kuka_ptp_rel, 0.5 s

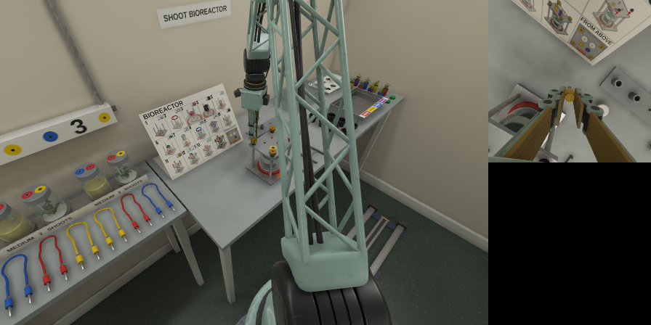R joints 36 41 104 0 35 114, 651 -451 99, 0 0 -100, 50 -87 0, 19. Torso joints 154. Base. Camera 41 155 738, 54 -48 -69, -67 -74 0

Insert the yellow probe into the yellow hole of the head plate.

PTP_REL {A1 0.77, A2 -8.17, A3 0.76, A4 0.19, A5 7.32, A6 -11.08}
GRIP(15.0)
